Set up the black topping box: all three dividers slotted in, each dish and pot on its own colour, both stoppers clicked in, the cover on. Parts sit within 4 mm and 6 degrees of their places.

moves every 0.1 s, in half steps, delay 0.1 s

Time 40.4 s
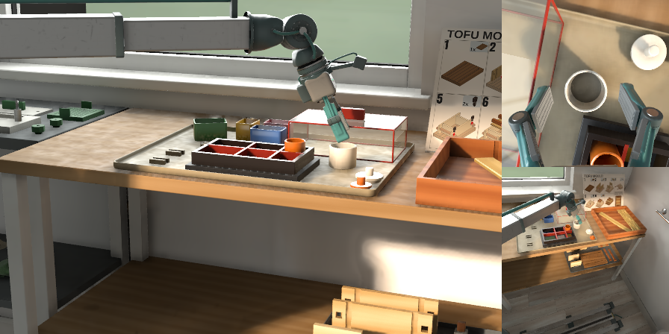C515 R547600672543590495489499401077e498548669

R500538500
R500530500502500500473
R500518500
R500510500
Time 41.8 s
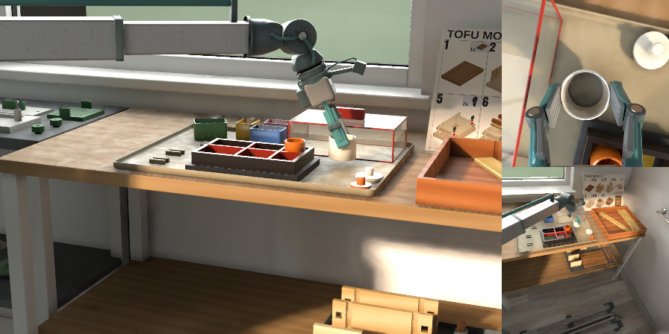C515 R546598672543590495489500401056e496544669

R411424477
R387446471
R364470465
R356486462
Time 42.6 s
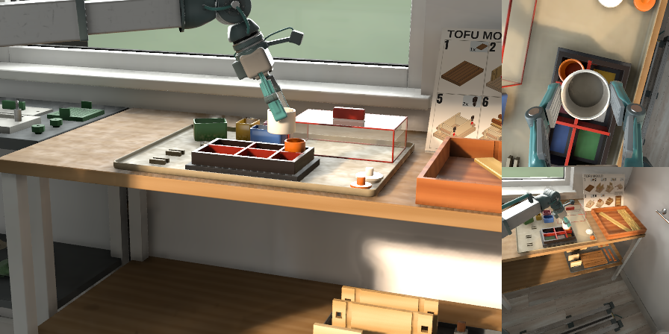C515 R510586663543590495489500401056e459537659

R457550488
R477540494
R490526497
hold
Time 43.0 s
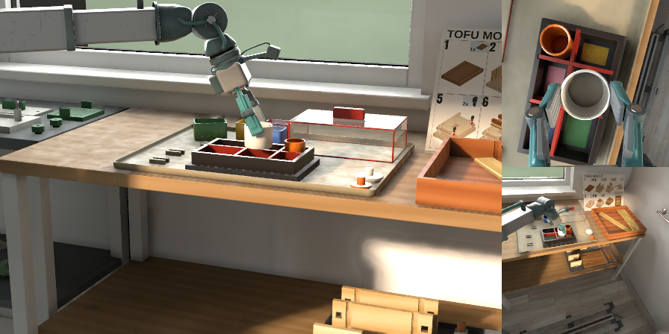C515 R502593661543590495489500401056e453543658

hold
R500500500
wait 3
R500502502
R500506502
R500510500
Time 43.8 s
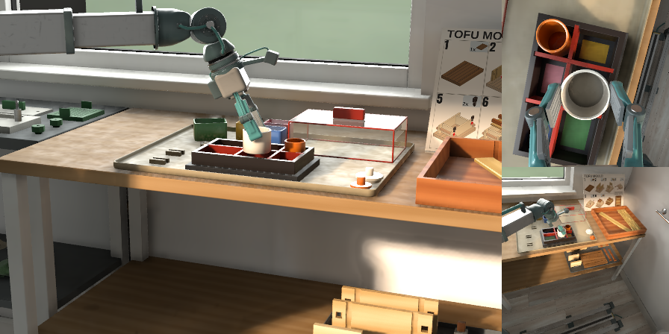C515 R502595661543590495489500401056e453544658

R500512500
R500514500
R500516500
R500516500
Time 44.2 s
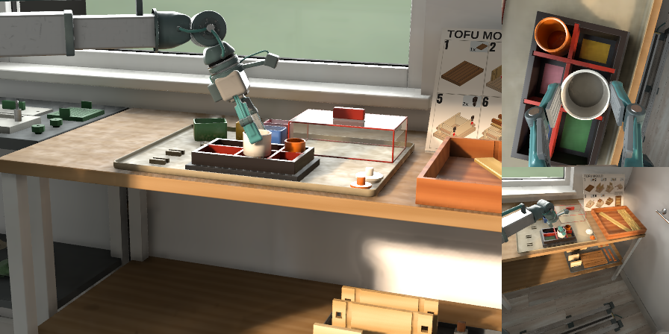C515 R502597661543590495489500401056e453546658

R500516500
R500514500
R500514500
R500514500
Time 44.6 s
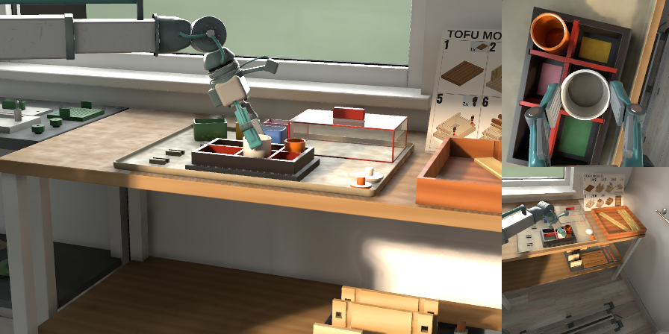C515 R502600661543590495489500401056e453548658

R500514500
R500514500
R498512500
hold
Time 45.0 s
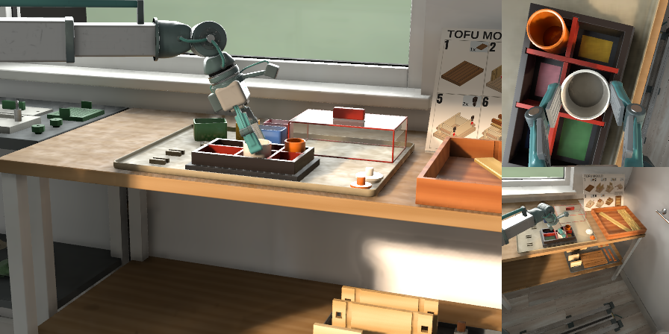C515 R502602661543590495489500401056e453550658

hold
hold
R500502500500500500513
hold
hold
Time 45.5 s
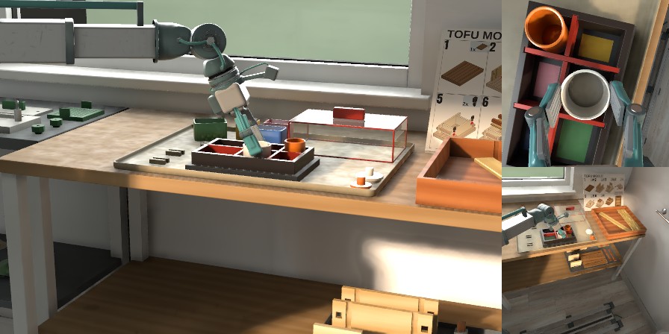C515 R502602661543590495489500401056e453550658

hold
hold
hold
R500496500
R500488500
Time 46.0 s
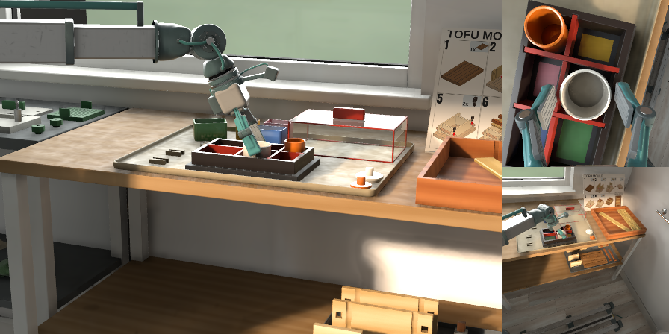C515 R502602661543590495489500401069e453550658

R500476502
R503456510
R504444524500502500460
R511442547500504500460
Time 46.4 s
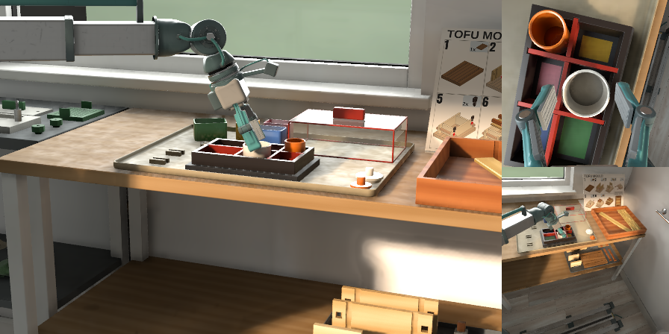C515 R502598661543590495489500401069e453545659

R513456573500508502460
R520472601500510502460
R524488624500512500469
R528498640500514500500
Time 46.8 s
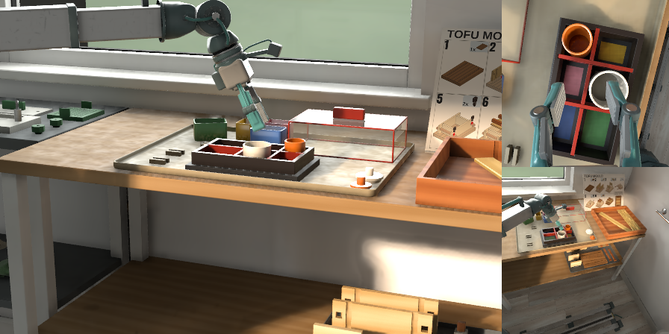C515 R505591673542590494485500401035e457540673

R529504650500514500500
R529508654500516500500
R529512654500516500500
R529516654500516500500
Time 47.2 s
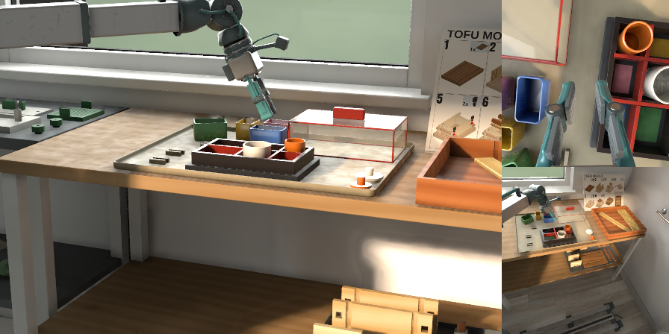C515 R510592700541590489475500403024e464541696

R529518652500514500500
R529520646500514500500
R525520632500512500500
R521518610500510500500
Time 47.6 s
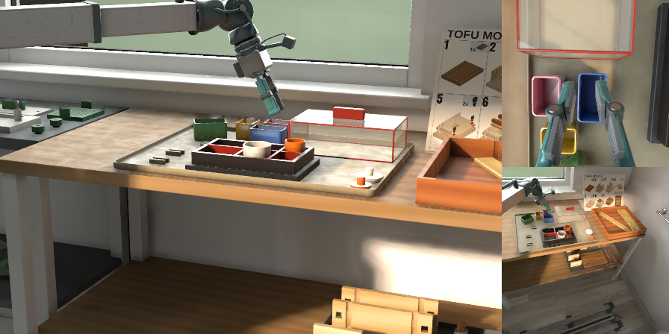C515 R515595724540590486467500406024e470544720

R515514585500508500500
R510510557
R505508532
R503504514
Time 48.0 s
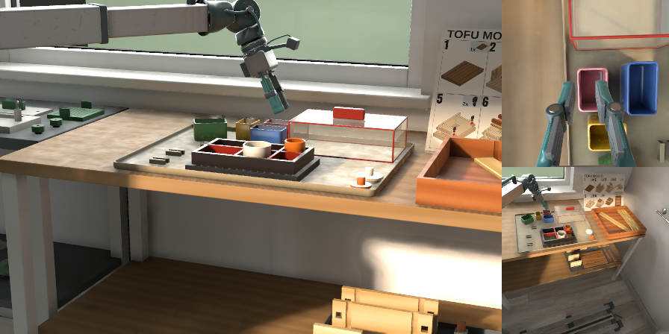C515 R517597735540590484464499407024e473545731

hold
hold
hold
R500508500
R500516500
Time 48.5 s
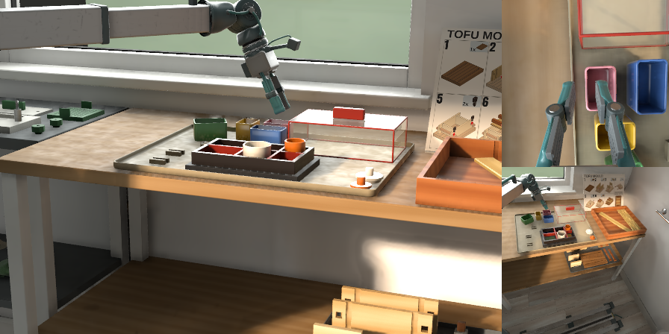C515 R517597736540590484464500407024e473546732

R500530500
R500540500
R500538498
R500530500502500500476
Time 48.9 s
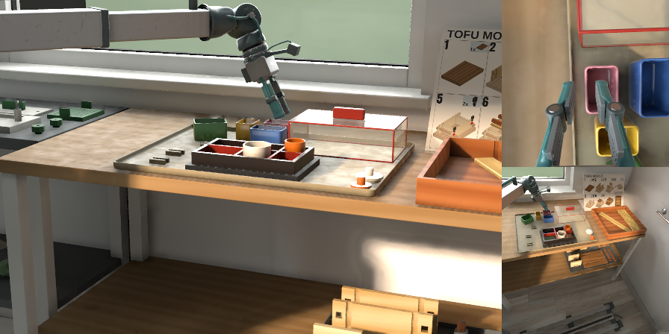C515 R517603736540590484464499407024e473551732

R500518500
hold
hold
hold
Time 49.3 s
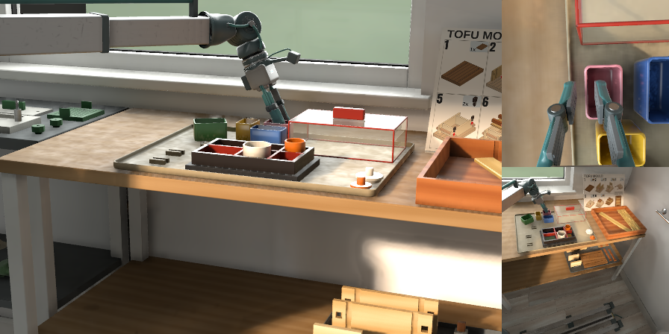C515 R517605736540591485464500407011e473552731

hold
hold
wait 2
R500490500
R500478498
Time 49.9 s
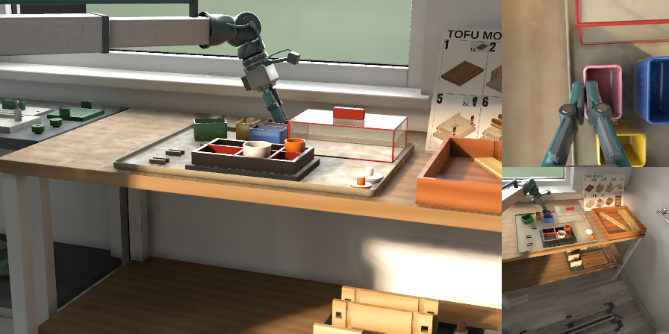C515 R517605736540591485464500407002e473552731

R499454494
R499432486
R495414468
R493406446
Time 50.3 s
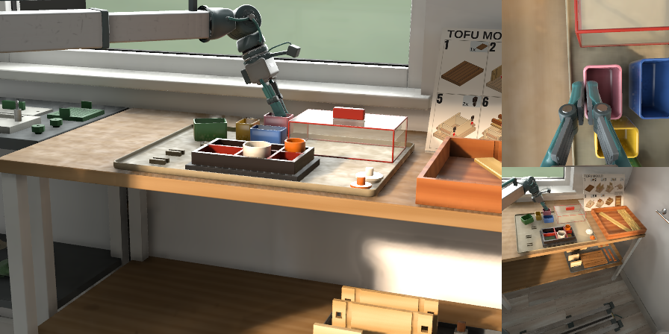C515 R517595734540591485464500407002e473544729

R488408417
R485416391
R481440369
R480460355
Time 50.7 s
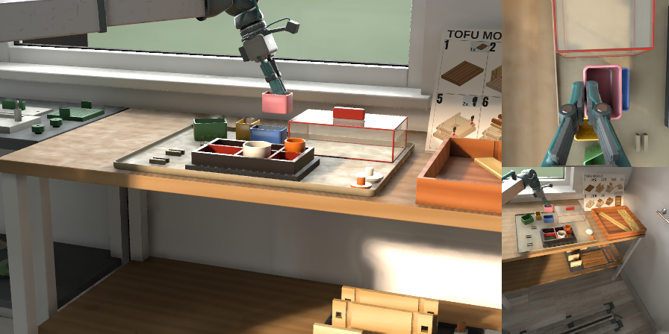C515 R515583721540591485464501407002e470532715

R479482349
R481492349
R480502361
R482512375
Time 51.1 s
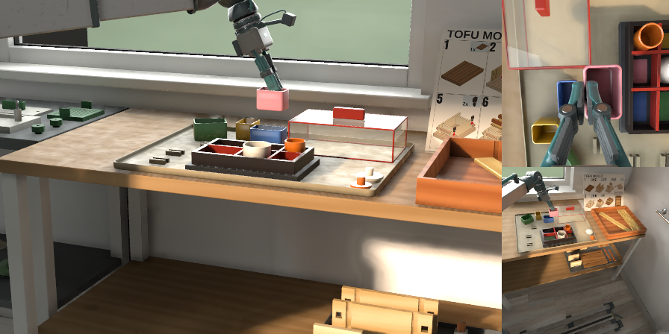C515 R512580697540591485464501407002e466530693

R486530401
R490546425
R493558452
R495562474
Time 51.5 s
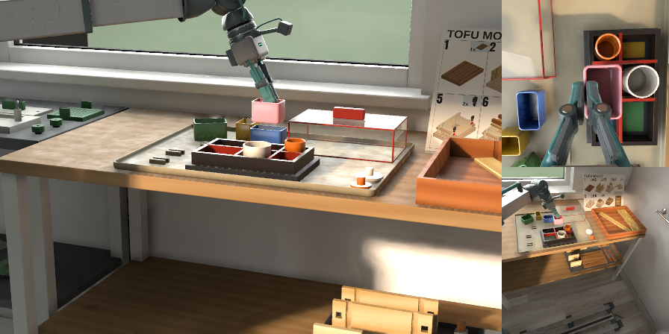C515 R509585681540591485464501407002e463536681

R497554490
R500538496
R500522498
hold
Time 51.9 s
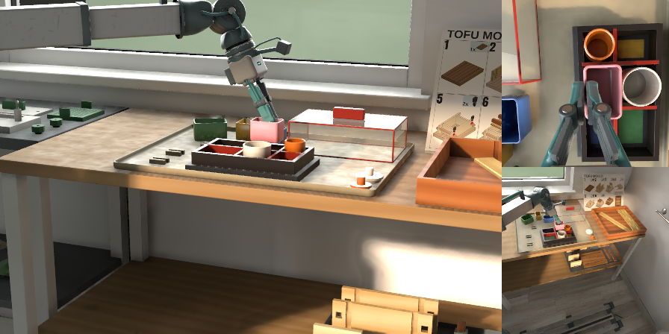C515 R509593679540591485464500407002e463542680

R500502500
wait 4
R500502500
R500504500
R500508500
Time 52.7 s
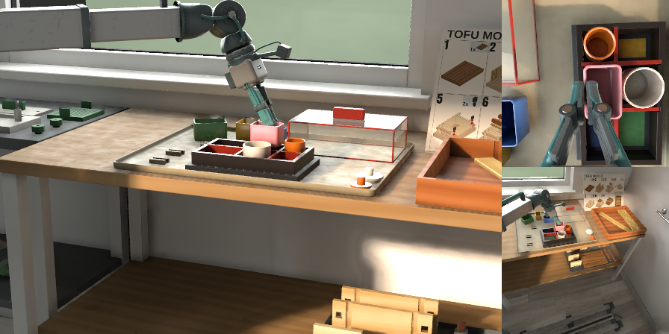C515 R509594679540591485464500407002e463543680

R500510500
R500512500
R500514500
R498516500
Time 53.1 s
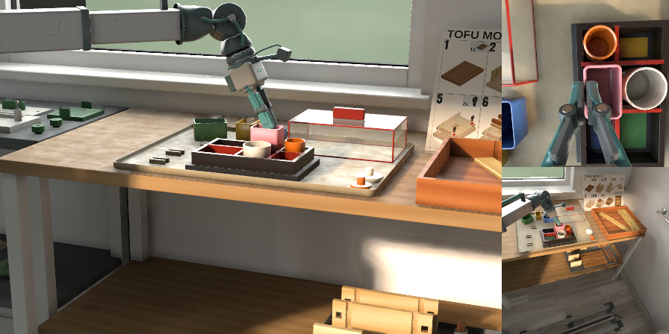C515 R509596679540591485464500407002e463544680

R498516500
R500516500
R500514500
R500514500
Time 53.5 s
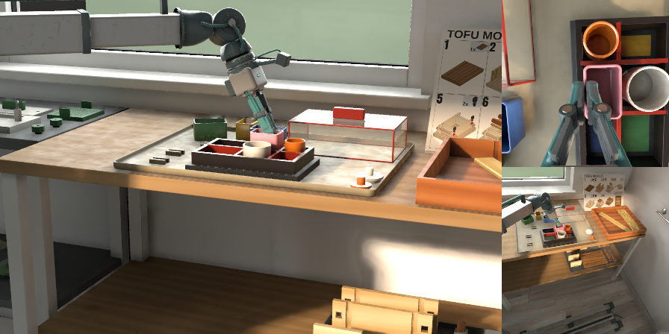C515 R509598679540591485464500407002e463547680

R500514500
R500514500
R500514500
R500510500
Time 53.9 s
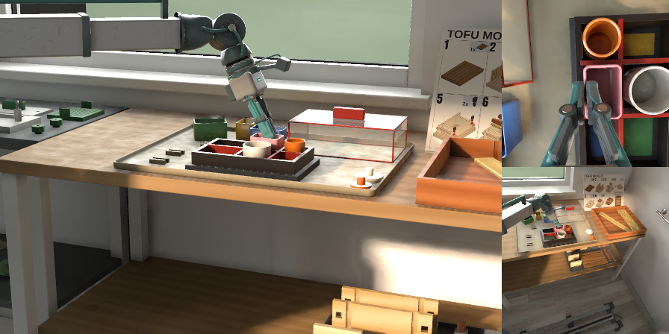C515 R509601679540591485464500407002e463549680

hold
hold
hold
R500502500500500500512
hold
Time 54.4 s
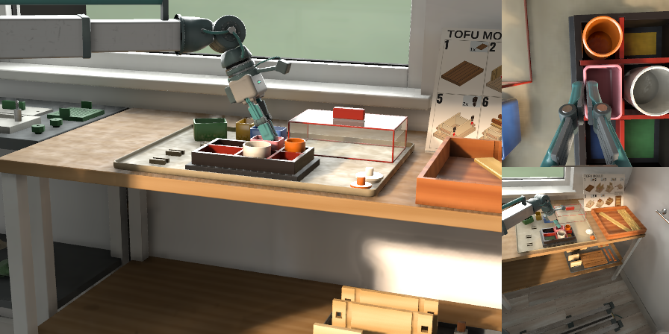C515 R509601679540591485464500407004e463549680

hold
hold
R500494500
R500486500
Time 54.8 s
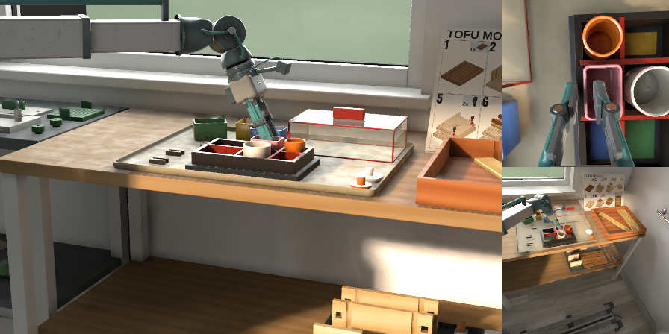C515 R509601679540591485464500407018e463549680

R500470504
R499452510
R499444528500500500540
R499446548500500500540
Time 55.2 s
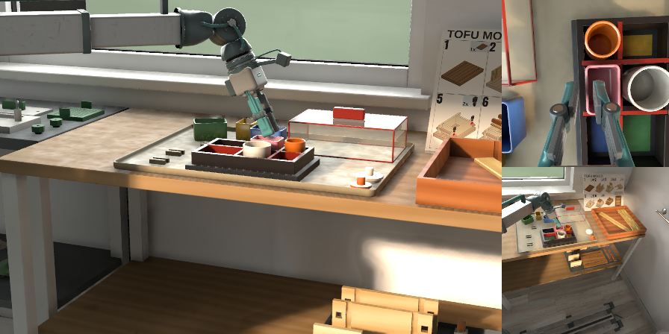C515 R509595681540591485464500407018e463544681

R500460576500500502540
R500474602500500502540
R502490618500500502540
R500502625
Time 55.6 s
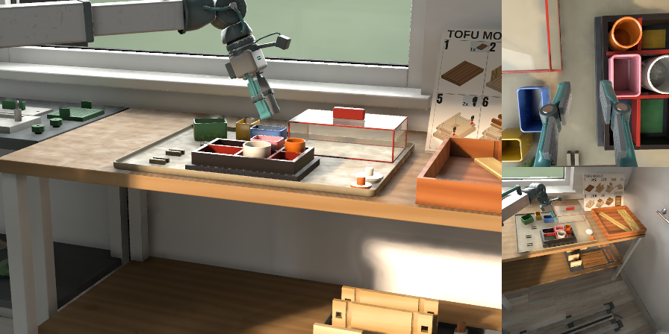C515 R509590698539591485464500407055e464539694

R499516615
R500532597
R499540572
R501538546
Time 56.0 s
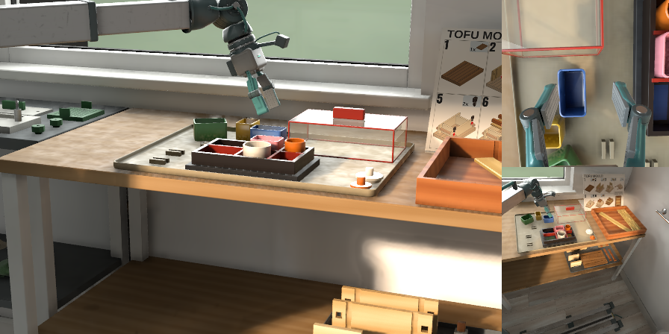C515 R509594712539591485464500407063e465543709

R498526524
R499514510
hold
hold
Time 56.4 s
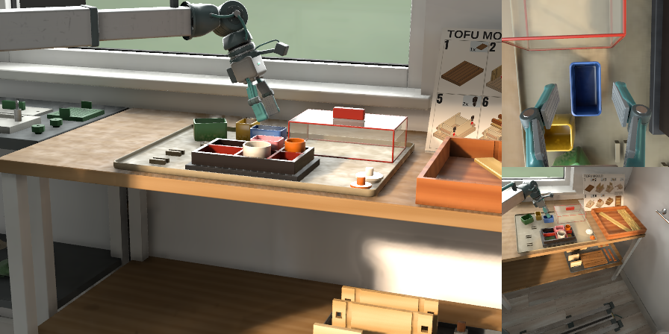C515 R509597715539591485464500407063e465545712

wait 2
R500508500
R500516500
R500530498
R500540498
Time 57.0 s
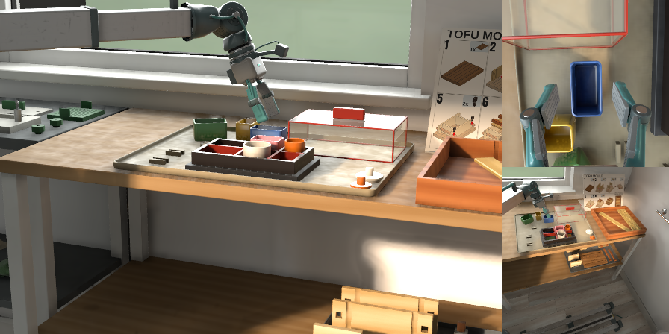C515 R509599715539591485464500407063e465547712

R500540498
R500532500
hold
R500510500
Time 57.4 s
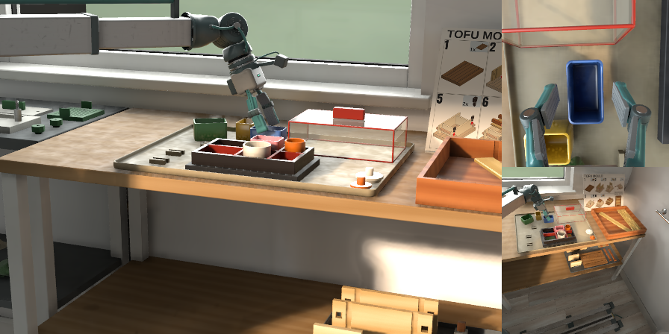C515 R509605715539591485464500407063e465552711

hold
R500502500500500500473
hold
hold
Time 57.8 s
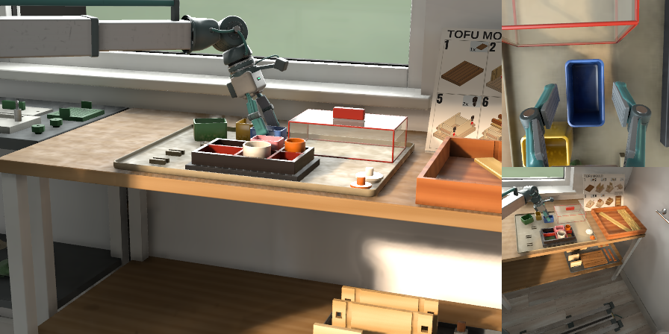C515 R509605715539591485464500407062e465553711

hold
hold
hold
R500498500
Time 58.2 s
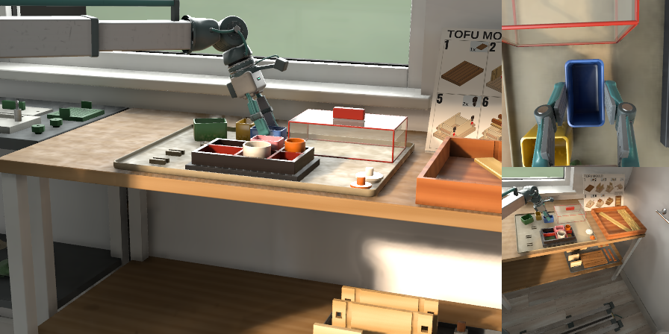C515 R509605715539591485464500407042e465553711

R500488500500500500492
R500474500
R500450500
R500430498
R495416490
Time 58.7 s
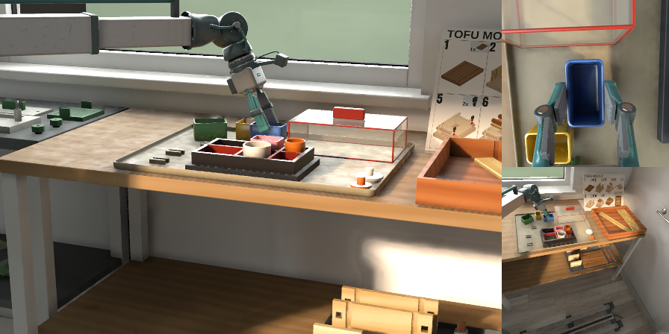C515 R509601715539591485464500407042e465547711

R488412479
R474426456
R459444436
R445468409
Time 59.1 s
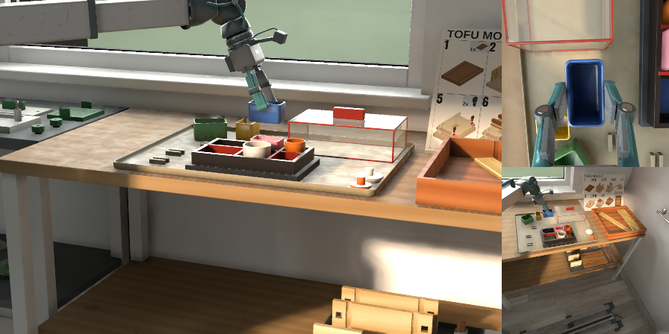C515 R506588711539591485464500407042e461536706

R433484390
R430494384
R433500388
R445506407
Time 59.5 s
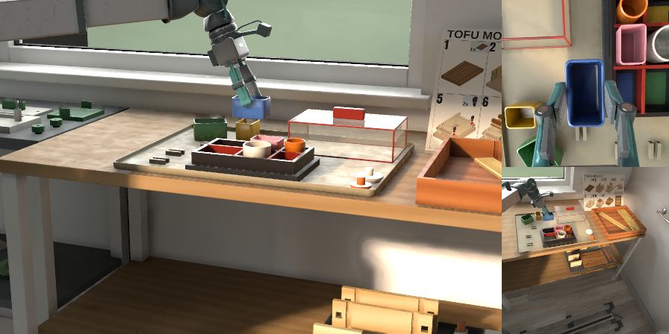C515 R495585692539591486464501407042e450535690

R457516428
R473532454
R485546475
R493546491
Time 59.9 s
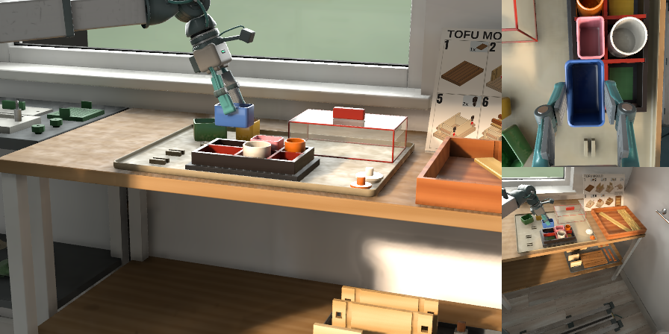C515 R489589682539591485464500407042e444538681

R498538496
hold
R500512500
hold
